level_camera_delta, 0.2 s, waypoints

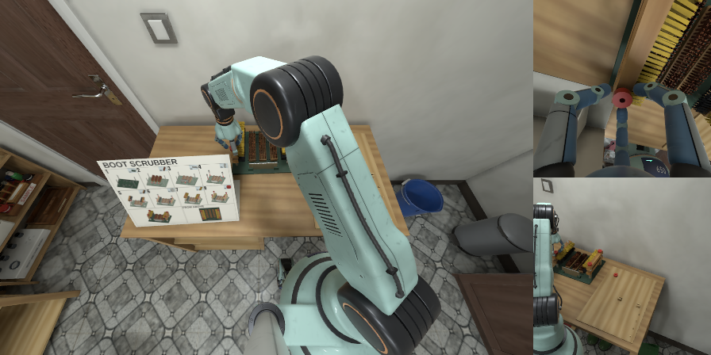R -142 595 461, 0 100 0, 99 0 -15, 38, tips 0 -27 146, 23 14 147, -24 14 146. Base. Head 0 62. Camera 741, 0 88 47, 100 0 0

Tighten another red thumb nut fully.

R500500500500441500499t500500500i499500500m501499500 B500500500 E499499
